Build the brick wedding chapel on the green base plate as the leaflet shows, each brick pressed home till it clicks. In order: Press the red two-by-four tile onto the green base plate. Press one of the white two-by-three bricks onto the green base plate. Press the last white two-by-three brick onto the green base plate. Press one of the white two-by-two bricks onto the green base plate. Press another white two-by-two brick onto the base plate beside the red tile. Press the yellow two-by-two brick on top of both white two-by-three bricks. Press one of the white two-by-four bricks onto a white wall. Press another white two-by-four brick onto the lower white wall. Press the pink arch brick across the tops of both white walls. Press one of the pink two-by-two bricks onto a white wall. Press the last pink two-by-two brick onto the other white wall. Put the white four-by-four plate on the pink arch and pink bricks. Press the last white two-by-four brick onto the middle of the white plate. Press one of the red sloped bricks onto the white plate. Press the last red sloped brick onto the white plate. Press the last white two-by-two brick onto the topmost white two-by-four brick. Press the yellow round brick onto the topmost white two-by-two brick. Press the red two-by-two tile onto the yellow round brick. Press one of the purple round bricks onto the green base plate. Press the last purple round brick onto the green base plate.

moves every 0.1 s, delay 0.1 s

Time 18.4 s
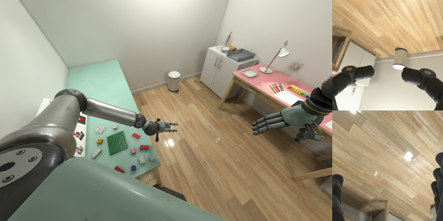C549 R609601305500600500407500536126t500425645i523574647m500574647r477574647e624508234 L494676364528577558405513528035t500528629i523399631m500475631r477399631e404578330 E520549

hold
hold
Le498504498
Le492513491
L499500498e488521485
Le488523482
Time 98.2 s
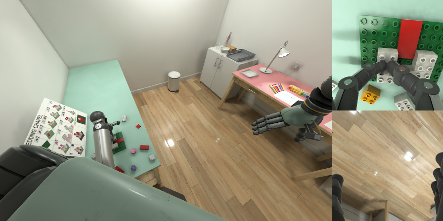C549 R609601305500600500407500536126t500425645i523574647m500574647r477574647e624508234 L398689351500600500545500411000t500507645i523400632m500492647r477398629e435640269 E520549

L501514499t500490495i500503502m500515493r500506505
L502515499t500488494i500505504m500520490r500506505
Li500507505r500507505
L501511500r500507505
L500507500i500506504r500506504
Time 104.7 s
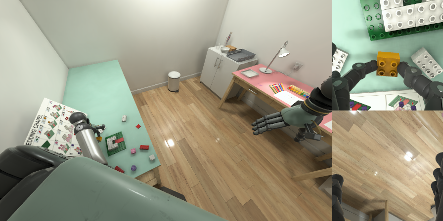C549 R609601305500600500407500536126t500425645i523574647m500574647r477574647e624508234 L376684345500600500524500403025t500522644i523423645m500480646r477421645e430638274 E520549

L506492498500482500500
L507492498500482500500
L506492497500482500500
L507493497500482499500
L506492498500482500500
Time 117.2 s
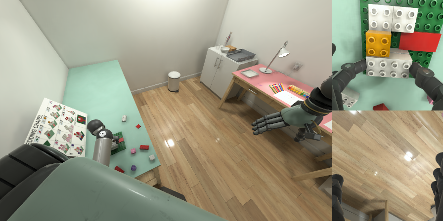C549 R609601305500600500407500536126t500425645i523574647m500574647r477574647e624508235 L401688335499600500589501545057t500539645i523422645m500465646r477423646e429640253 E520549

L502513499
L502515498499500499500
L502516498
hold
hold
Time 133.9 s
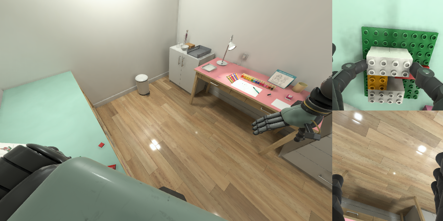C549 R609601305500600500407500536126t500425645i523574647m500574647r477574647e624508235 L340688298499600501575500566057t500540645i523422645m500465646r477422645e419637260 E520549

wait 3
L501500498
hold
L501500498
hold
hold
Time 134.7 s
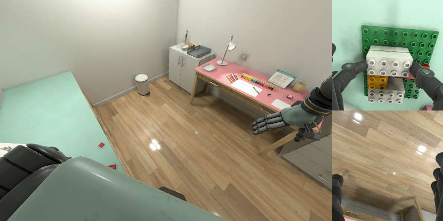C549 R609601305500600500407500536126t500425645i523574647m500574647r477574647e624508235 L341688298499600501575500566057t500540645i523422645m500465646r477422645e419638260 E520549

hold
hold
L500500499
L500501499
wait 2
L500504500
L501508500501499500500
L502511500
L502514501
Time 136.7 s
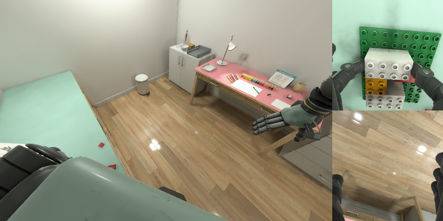C549 R609601305500600500407500536126t500425645i523574647m500574647r477574647e624508235 L341690298499600501575500566057t500539644i523422645m500465646r477422645e420638261 E520549

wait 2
Lt500480496m500531492
L500498499t500493499m500511498
L500497499t500501500m500500501
Lm500499500
L500498499
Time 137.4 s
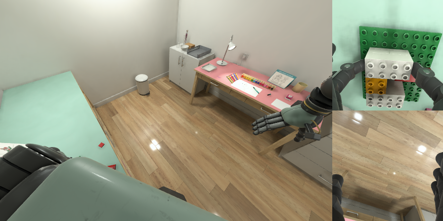C549 R609601305500600500407500536126t500425645i523574647m500574647r477574647e624508235 L341690298499600501575500566059t500540645i523422645m500463646r477422645e420638261 E520549

L500497499t500501500m500500499
L500494499t500503500m500498500
L500491499t500507500i500492496m500493500r500492496
L500488499t500511500i500486492m500488500r500486493
L500486498t500512500i500486492m500488500r500486492
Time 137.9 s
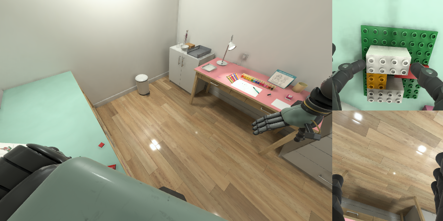C549 R609601305500600500407500536126t500425645i523574647m500574647r477574647e624508235 L341687298499600501575500566066t500543645i523421645m500460646r477421644e419638260 E520549

L501488492500495500500t500513500i500487491m500488500r500484490
L503492487500490500500t500513500i500488491m500489500r500488491
L505494481500486500500t500512500m500489500r500491493
L506492477500483499500t500509500i500494495m500489500
L506492474500481499500t500508501m500490500
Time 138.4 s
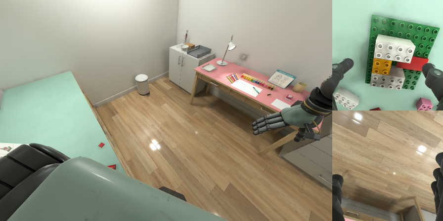C549 R609601305500600500407500536126t500425645i523574647m500574647r477574647e624508235 L342682293498600501565500576102t500561645i523400632m500441647r477400631e419637254 E520549

L506493475500482500500t500507500m500493500
L505493474500482500500i500499499r500499499
L505493474500482499500
L504494473500482500500
L504495473500483500500
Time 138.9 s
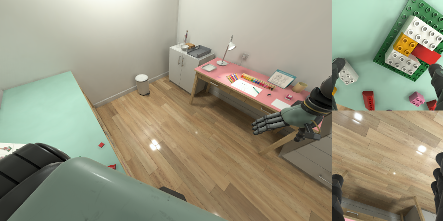C549 R609601305500600500407500536126t500425645i523574647m500574647r477574647e624508235 L344678279499600501535500594122t500570645i523398629m500431646r477398630e420637244 E520549

L503495472500482499500
L502495471499482499500
L501496471499482500500
L500497471500482500500
L499498470500482499500
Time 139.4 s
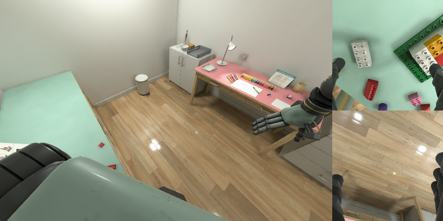C549 R609601305500600500407500536126t500425645i523574647m500574647r477574647e624508235 L346675264498600500502500600122t500571645i523398629m500431647r477398629e422636235 E520549

L498499469500482499500
L495501470500482500500
L493502470500482500500
L490502470500482500500
L487503470499482500500
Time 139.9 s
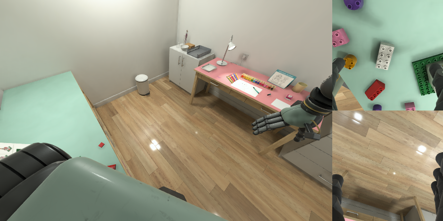C549 R609601305500600500407500536126t500425645i523574647m500574647r477574647e624508235 L344675248499600500467500594122t500571645i523398629m500431647r477398629e423635231 E520549

L483506472499482500500
L480507474500482500500
L478508477500482500500
L475509478500482500500
L472509481500483500500
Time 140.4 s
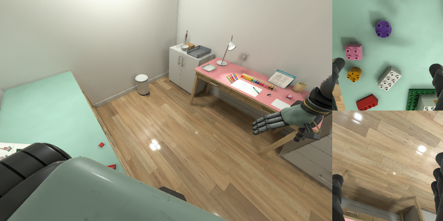C549 R609601306500600500407500536126t500425645i523574647m500574647r477574647e624508235 L334678234500600500437500577122t500571645i523398629m500431647r477398629e414633233 E520549

L469510483499482500500
L468510485499482500500
L466510487499482500500
L465511489499482501500
L465511491499483501500
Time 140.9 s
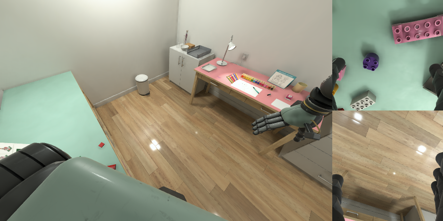C549 R609601306500600500407500536126t500425645i523574647m500574647r477574647e624508235 L317684225501600500414501551122t500571645i523398629m500431647r477398629e395626245 E520549

L469509495500486500500
L475506497499489501500
L486502497499493501500
L496499498
hold
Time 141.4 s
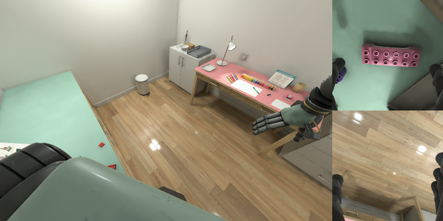C549 R609601306500600500407500536126t500425645i523574647m500574647r477574647e624508235 L303689223501600500404501529122t500571645i523398629m500431647r477398629e378612252 E520549

hold
L499503499t500497500m500502500
L497507499500501501500t500494500m500505500
L497510498t500491500m500509500
L499512499t500489500m500510500e502502499
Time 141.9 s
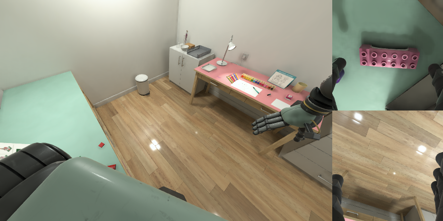C549 R609601306500600500407500536126t500425645i523574647m500574647r477574647e624508235 L302690223500600500405500530117t500568645i523398629m500433647r477398629e378611252 E520549

L500510499t500491500m500511500e503504499
L501507499t500493500m500511500e503503499
L501503499t500495500m500505500
L501501499m500501500
Lt500496501i500502502m500515500r500502502
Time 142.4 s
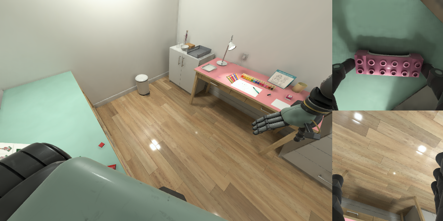C549 R609601306500600500407500536126t500425645i523574647m500574647r477574647e624508235 L302695223500600500405500530093t500558645i523398629m500447646r477398629e378612252 E520549

Lt500485502i500506505m500532498r500506505
Lt500476501m500544493
L500499499t500474500i500506505m500540493r500506505
L500495499t500468498i500506505m500542491r500506505
L500489499t500471498i500507505m500539492r500507505
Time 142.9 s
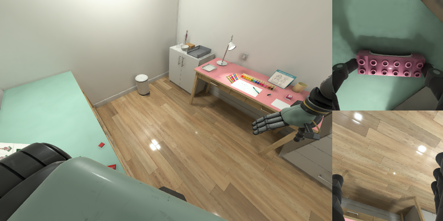C549 R609601306500600500407500536126t500425645i523574647m500574647r477574647e624508235 L302695223499600500405500530089t500559646i523403634m500452647r477403634e378612252 E520549

L500482499t500473499i500507505m500536493r500507505
L501479499t500476500i500506504m500534495r500506504
L501485498t500478500i500506504m500531496r500506504
Lt500480500m500528496
L500499499t500482500m500527497
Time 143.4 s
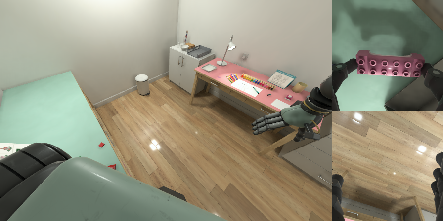C549 R609601306500600500407500536126t500425645i523574647m500574647r477574647e624508235 L302687223499600500405499530089t500558645i523412641m500451647r477412641e380613251 E520549

Li500501500m500526497
Lt500483501m500525498
L504498500500505500500m500524498
L508497501500510500500i500503501
L511496502500514500500i500504502
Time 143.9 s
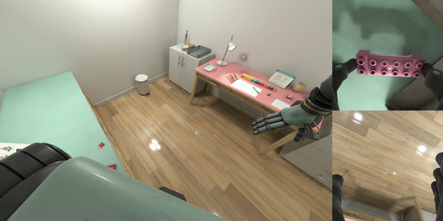C549 R609601306500600500407500536126t500425645i523574647m500574647r477574647e624508235 L302687223500600500405500533090t500558645i523415642m500451647r477415642e380614251 E520549

L512495503500517500500t500481500i500505502m500526497
L513495503501518500500t500478500i500504502m500529496
L513496503501518500500t500477500i500504501m500531496
L513496504500519500500t500474499i500502501m500538493
L512495504500518499500t500471499m500543491
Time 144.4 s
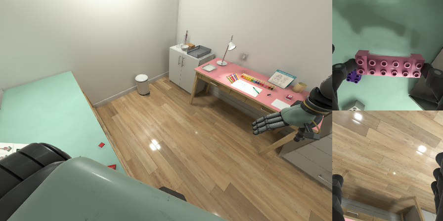C549 R609601306500600500407500536126t500425645i523574647m500574647r477574647e624508235 L308685225499600500420500560089t500557645i523421645m500450647r477415642e389622249 E520549

L512495504501518499500t500470499m500544491
L512495504501519500500
L512496505500518500500
L512496505500518500500
L513496506501518500500
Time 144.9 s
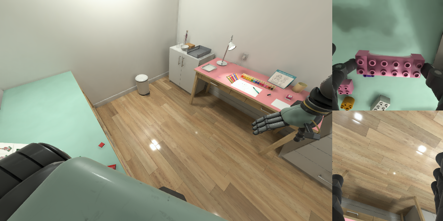C549 R609601306500600500407500536126t500425645i523574647m500574647r477574647e624508235 L315682228500600499446500584089t500557645i523422645m500450646r477415642e398628246 E520549

L512495506501518500500
L512495507500518500500
L512496507500518500500
L512497507501518499500
L511496507501518499500
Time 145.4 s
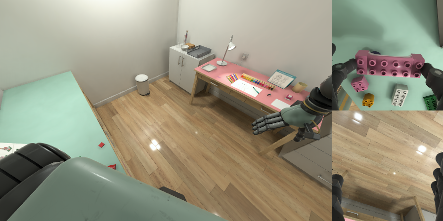C549 R609601306500600500407500536126t500425645i523574647m500574647r477574647e624508235 L322680232499600499479500598089t500557645i523422645m500450646r477415642e407632244 E520549

L511496508500518500500
L511496509500518500500
L511497509500518500500
L510497509501518500500
L510497510501518500500
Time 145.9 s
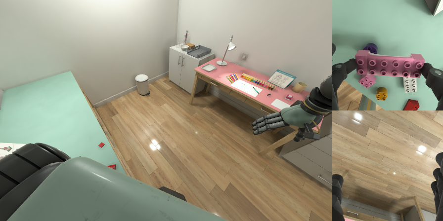C549 R609601306500600500407500536126t500425645i523574647m500574647r477574647e624508235 L328678237500600499513501599089t500557645i523422645m500450646r477415642e414635244 E520549

L510497511500519500500
L510497511500519499500
L510497511500518499500
L510497511501518500500
L509498511501517500500
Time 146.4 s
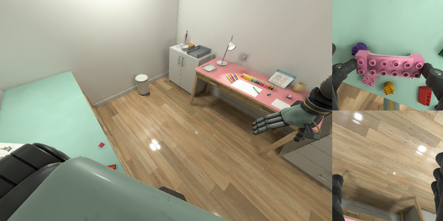C549 R609601305500600500407500536126t500425645i523574647m500574647r477574647e624508235 L333676243500600499547501588089t500557645i523422645m500450646r477415642e420637245 E520549

L505498507500510500500
hold
hold
hold
hold
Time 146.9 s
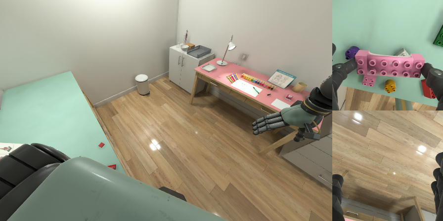C549 R609601305500600500407500536126t500425645i523574647m500574647r477574647e624508235 L336676247500600499560501580089t500557645i523422645m500450646r477415642e422638246 E520549

L503499505500508500500
L507499511500516500500
L509499514500518500500
L508498514500519500500
L507498514500518500500
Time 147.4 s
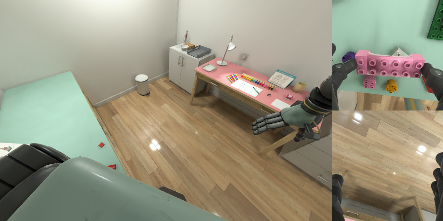C549 R609601305500600500407500536126t500425645i523574647m500574647r477574647e624508235 L339676251500600499574501567089t500557645i523422645m500450646r477415642e425639248 E520549

L507499515501518500500
L507500515501518500500
L506499515500518500500
L506499516500519500500
L506500515500518500500
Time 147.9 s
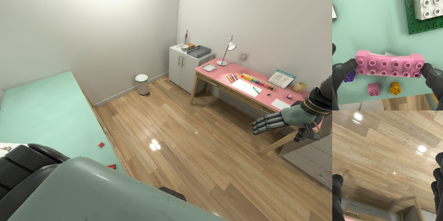C549 R609601305500600500407500536126t500425645i523574647m500574647r477574647e624508235 L343675259499600499593501537089t500557645i523422645m500450646r477415642e429640251 E520549

L506501516501518500500e506502511
L505501516501518500500e505501511
L504501517500519500500e504501509
L504501517500518500500
L504501518500518500500
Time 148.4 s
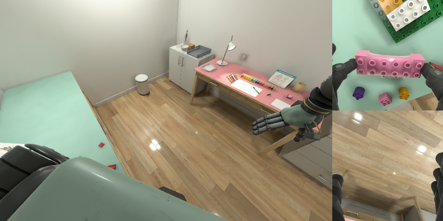C549 R609601305500600500407500536126t500425645i523574647m500574647r477574647e624508235 L346675268499600500600501503089t500557645i523422645m500450646r477415642e432640255 E520549

L503501518500519500500
L503502517500518500500
L503502518501518500500
L502503519501518500500
L501503519500518500500
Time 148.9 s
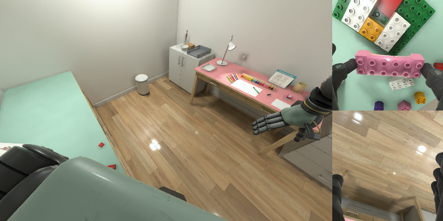C549 R609601305500600500407500536126t500425645i523574647m500574647r477574647e624508235 L348676279499600500595501468089t500557645i523422645m500450646r477415642e433640259 E520549

L501503519500518500500
L501503519501518500500
L501504520501519500500
L500504519500518500500
L500504516500515500500
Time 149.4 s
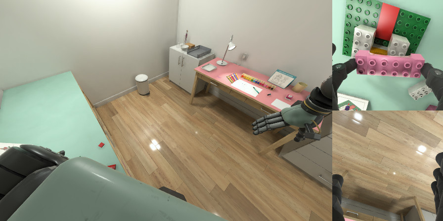C549 R609601305500600500407500536126t500425645i523574647m500574647r477574647e624508235 L349679290499600501578501437089t500557645i523422645m500450646r477415642e433640263 E520549

L500503512500511500500
L500501506501506500500
hold
hold
hold
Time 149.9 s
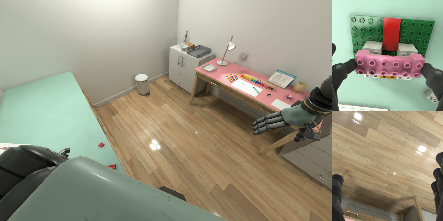C549 R609601305500600500407500536126t500425645i523574647m500574647r477574647e624508235 L349680296499600501566501425089t500557645i523422645m500450646r477415642e432640265 E520549

L499503498
L498506497
L499507497499500500500
L500507498
hold
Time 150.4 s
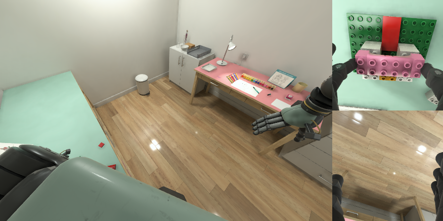C549 R609601305500600500407500536126t500425645i523574647m500574647r477574647e624508235 L348683295499600500566501425089t500557645i523422645m500450646r477415642e432640264 E520549

hold
hold
L500504499
L500508500501500499500
L501511500
L501513500
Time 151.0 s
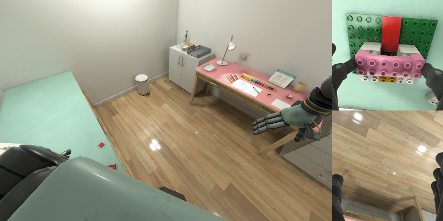C549 R609601305500600500407500536126t500425645i523574647m500574647r477574647e623508235 L348684295499600501566501425089t500557645i523422645m500450646r477415642e431640265 E520549

L501512501t500471499m500545491
hold
L501508500
L500504499
L500503498
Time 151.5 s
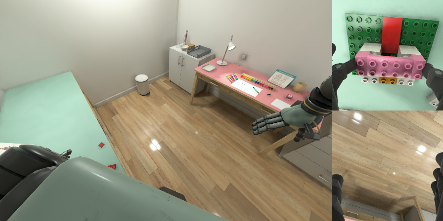C549 R609601306500600500407500536126t500425645i523574647m500574647r477574647e623508235 L348684296499600501566501425089t500557645i523422645m500451646r477415642e431640265 E520549

L500502498500500500500
hold
hold
L500501499t500485501m500523499
Lt500501500m500501500
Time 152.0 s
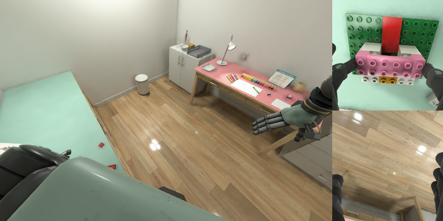C549 R609601305500600500407500536126t500425645i523574647m500574647r477574647e624508235 L348684295499600501566501425089t500558645i523422645m500451646r477415642e432640264 E520549

L500500499m500499500
hold
L500499499t500501500
L500497499m500500501
L500493499t500505501i500498499m500496501r500499499
L499489499t500507501i500487493m500490500r500491494
